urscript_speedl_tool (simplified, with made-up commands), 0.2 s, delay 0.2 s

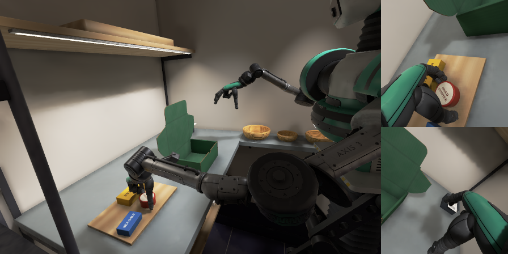R 180 187 960, -22 97 9, -88 -24 40, 96, tips 15 -12 123, 23 106 124, 6 106 125, -10 40 66, -21 39 60. L -180 408 517, 0 100 0, 43 0 -90, 70, tips 15 -4 125, 24 -89 126, 6 -89 125, -10 -40 66, -21 -39 59. Base. Camera 441, -2 30 95, 100 8 0

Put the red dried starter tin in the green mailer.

right: speedl(in_tool([0.000, 0.000, 0.000, 0.00, 0.00, 0.00]), a=5)
right: rq_move(0)
right: set_thumb([0.000, 0.000, 0.000])
right: set_index([0.000, 0.000, 0.000])
right: set_middle([0.000, 0.000, 0.000])
right: set_ring([0.000, 0.000, 0.000])
right: set_little([0.000, 0.000, 0.000])
left: speedl(in_tool([0.000, 0.004, 0.006, 0.00, 0.00, 0.00]), a=5)
left: rq_move(89)
left: set_thumb([0.000, -0.008, 0.000])
left: set_index([0.000, 0.010, 0.000])
left: set_middle([0.000, 0.013, 0.000])
left: set_ring([0.000, 0.000, 0.000])
left: set_little([0.000, 0.000, 0.000])
set_base([0.000, 0.000, 0.00])
